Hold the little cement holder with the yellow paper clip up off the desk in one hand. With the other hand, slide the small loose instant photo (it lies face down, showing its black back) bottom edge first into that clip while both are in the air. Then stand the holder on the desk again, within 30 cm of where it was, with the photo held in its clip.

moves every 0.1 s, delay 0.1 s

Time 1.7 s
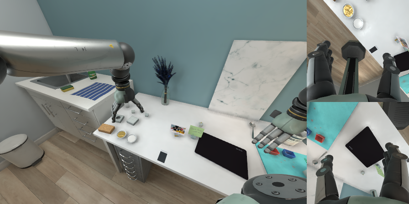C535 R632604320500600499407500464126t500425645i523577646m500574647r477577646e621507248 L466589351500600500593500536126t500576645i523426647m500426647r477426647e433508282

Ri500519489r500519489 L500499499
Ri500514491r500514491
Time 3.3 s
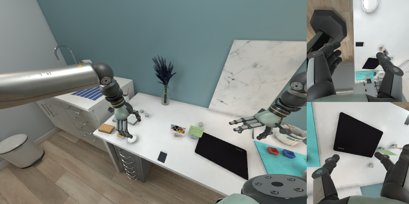C535 R623616340464593500411465531084t500444645i523603629m500546646r477603629e630526266 L474608339539592497524493597086t500556646i523451647m500451647r477451647e401531283

R488516527494524514500t500508500m500494500e504524524 L512524480491464486500t500491499i500503500m500503500r500503500
R489516526493524514500t500509500m500495500 L511523480491464486500t500499500i500502500m500502500r500502500
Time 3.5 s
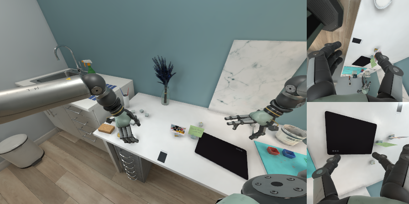C535 R621619344457590502419460543077t500447645i523603629m500542646r477603629e631530271 L476612336546589501504497600082t500552645i523452647m500452647r477452647e391542281

R489516526492524514500t500509499m500495500 L511524479491463486500t500488500i500509500m500509500r500509500
R490515526492523514500t500509499 L510524480491464486500t500500499i500502500m500502500r500502500
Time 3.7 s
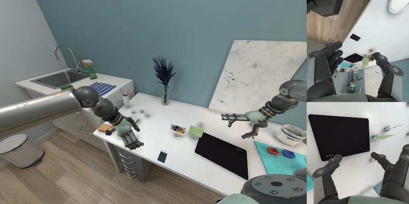C535 R618624352446584506437455564068t500453645i523603629m500539646r477603629e632537275 L480619331555583511470507595074t500548645i523456647m500456647r477456647e384552276

R489515526491522515500t500509500m500497500 L510525480490465485500t500497500
R489516526491522516500t500502500i500499501m500493499r500499501 L509526480489465485500t500493500i500503500m500503500r500503500
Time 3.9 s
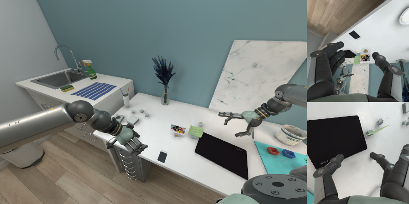C535 R616627358438578510454454576062t500458645i523603629m500537646r477603629e633544280 L482624327560578520447519583074t500548645i523456647m500456647r477456647e378562272

R490517526490522516500t500513499i500496504m500476495r500496504 L509527482487465485500t500499500i500498500m500498500r500498500
R490516526490521516500t500502500i500500499m500501500r500500499 L510526485487465484500
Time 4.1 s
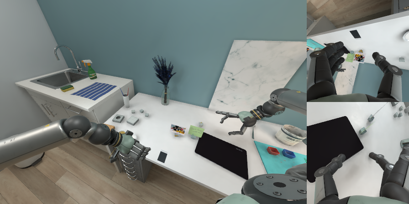C535 R614631364431571515473456586046t500461645i523601631m500526645r477601631e632551284 L484630324561573529431533564070t500545645i523457647m500457647r477457647e375571267

R491518526490520515500t500502500i500501499m500506501r500501499 L511526488486467485500
R492518525491518514500e495520512 L511525491486470486500
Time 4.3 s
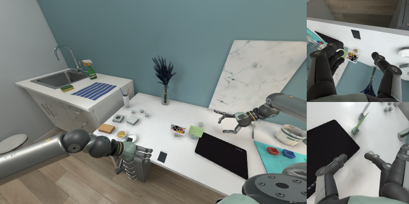C535 R612635370426564520491461591053t500462645i523600632m500533646r477600632e631557288 L486636322561570536422547542073t500546645i523455647m500455647r477455647e374580263

R493518525491517513500i500504496r500504496e497513506 L511524494486472486500
R493516523493515512500r500503497e499508502 L512523496487476487500
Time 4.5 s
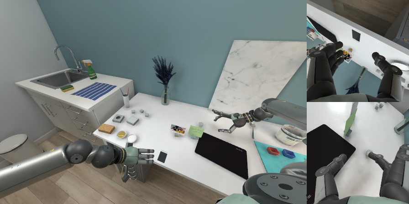C535 R610638374424560524502465594057t500462645i523600631m500536646r477600631e630560289 L488640321561569540421555525073t500546645i523455647m500455647r477455647e375587261

R493516521493514511500i500503497r500503497 L512522498487478488500
R494514522494514511500i500504497 L512522500487478489500
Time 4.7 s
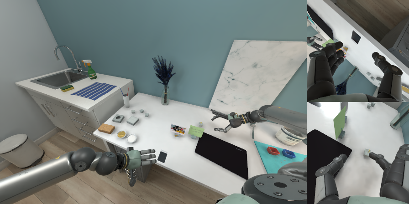C535 R609643380421554530517473595057t500461645i523600631m500536646r477600631e630562290 L491646321559567544425566501074t500546645i523455647m500455647r477455647e378593260

R493517524494515512500 L513525500485478489500
R492519524494515512500i500502498 L515527500484478489500
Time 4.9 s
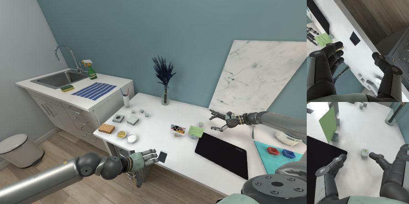C535 R607646384420549535527478594057t500461645i523602629m500536646r477600631e628567292 L494651322558568546430570486074t500546645i523455647m500455647r477455647e381599259

R494517521495513510500 L514524500486481491500
R495513516496511509500 L511521498488485493500e515516503
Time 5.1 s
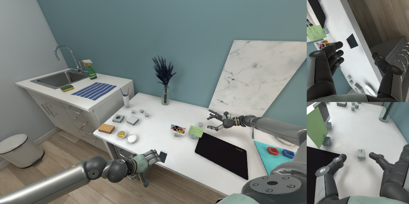C535 R606651390420544542539486591057t500461645i523603629m500536646r477600631e626574293 L497658322555569547440572464074t500546645i523455647m500455647r477455647e385605259

R496509510497508506500 L507516497491489495500
R498506506498505504500 L504509498495493497500
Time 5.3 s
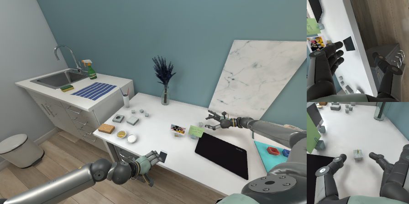C535 R605652392421541545545489589057t500461645i523603629m500536646r477600631e625578294 L499661321554570546445571456074t500546645i523455647m500455647r477455647e387607259

R499502503 L502504498497496499500
hold
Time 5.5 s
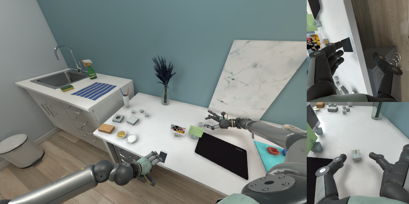C535 R605653393421541545546491588057t500461645i523603629m500536646r477600631e624580295 L499662321553571546447571454074t500546645i523455647m500455647r477455647e388608259

hold
R499498498
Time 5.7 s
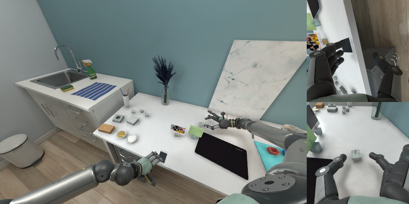C535 R605653393421541545546490588057t500461645i523603629m500536646r477600631e624580295 L499662321553571546446570453074t500546645i523455647m500455647r477455647e388608260

L500499499
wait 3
R499498498 L499499499
R498497497 L499498498
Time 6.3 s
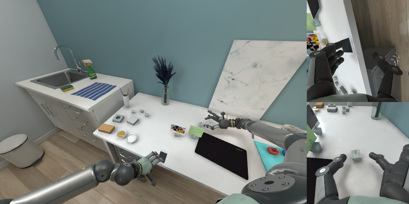C535 R605653393421541545546490588057t500461645i523603629m500536646r477600631e624580295 L499662321553571546446570453074t500546645i523455647m500455647r477455647e388608260

hold
hold
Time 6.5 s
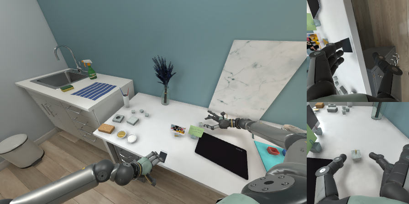C535 R605653393421541545546490588057t500461645i523603629m500536646r477600631e625579294 L499661321553571546446570453074t500546645i523455647m500455647r477455647e388608260

hold
R497502499500501500500 L503503504
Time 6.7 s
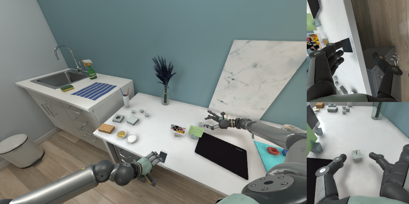C535 R605653393421541545546490588057t500461645i523603629m500536646r477600631e625579294 L499661321553571546446570453074t500546645i523455647m500455647r477455647e388608260

R493506500 L507507509
R491509501 L509511511
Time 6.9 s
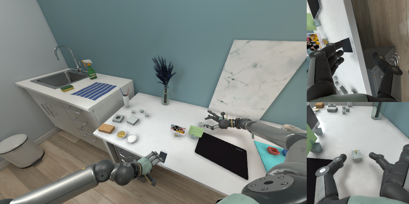C535 R604654393421541546546490588057t500461645i523603629m500536646r477600631e624580295 L501663323553571546446570453074t500546645i523455647m500455647r477455647e390609261

R491510501500501500500 L509513511
R490510502 L507514508
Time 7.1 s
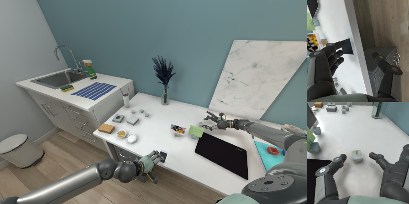C535 R602656393421541546547490588057t500461645i523603629m500536646r477600631e623581295 L502665325553571546446570453074t500546645i523455647m500455647r477455647e393610262

R489509502 L505512503
R491506502 L500506495
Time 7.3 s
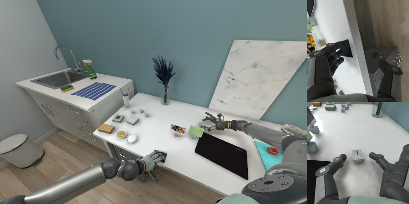C535 R600659394421541547547491588057t500461645i523603629m500536646r477600631e622583296 L504668327553571546446570453074t500546645i523455647m500455647r477455647e394612262

R493504500 L496501489
R497501500 L493500485
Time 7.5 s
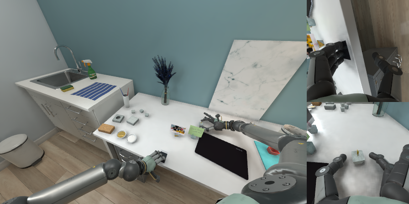C535 R598661395421541547547491588057t500461645i523603629m500536646r477600631e622584296 L503669325553571546446571454074t500546645i523454647m500454647r477454647e393612261

L493500485
L494500485
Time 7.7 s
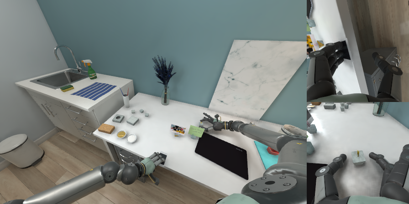C535 R598661395421541547547491588057t500461645i523603629m500536646r477600631e622584297 L502669322553571546446571454074t500546645i523454647m500454647r477454647e392612258

L494499486i500501500m500501500r500501500
L496494491
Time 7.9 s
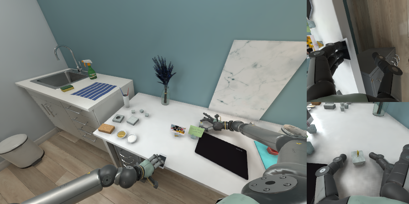C535 R598661395421541547547491588057t500461645i523603629m500536646r477600631e622584297 L501669319553571546446570454075t500546645i523454647m500454647r477454647e390613256

L498490497e497494503
Le499494505
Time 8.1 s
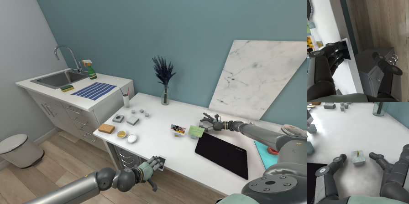C535 R598661395421541547547491588057t500461645i523603629m500536646r477600631e622584297 L500668318553571546446570454074t500546645i523455647m500455647r477455647e389611257

L500497500
L500499499
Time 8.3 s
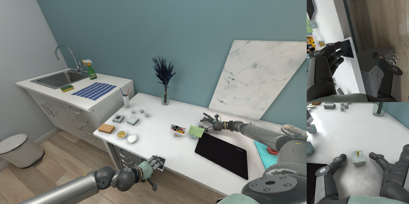C535 R598661395421541547547491588057t500461645i523603629m500536646r477600631e621585297 L500667318553571546446570453074t500546645i523455647m500455647r477455647e389611257

R499498498
hold
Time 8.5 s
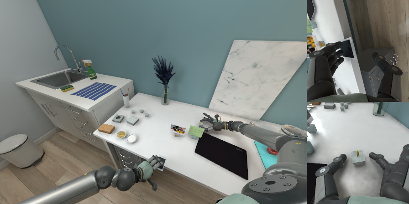C535 R598661395421541547547491588057t500461645i523603629m500536646r477600631e622584297 L500667318553571546446570454074t500546645i523455647m500455647r477455647e389611257

hold
hold
R500499499500501500500t500503500m500497500r500502498 L501499498505500494500t500497500i500503500m500503500r500503500
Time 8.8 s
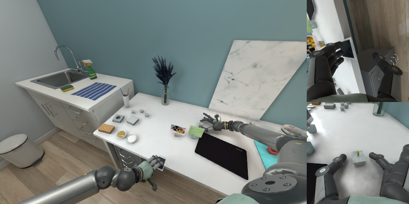C535 R598661395422541547547491588057t500461645i523603629m500536646r477600631e622584297 L500667318554570547447571454074t500546645i523455647m500455647r477455647e389611257

Rt500505500m500495500 L502498498510500488500t500495500i500505500m500505500r500505500
L501498497512500486500
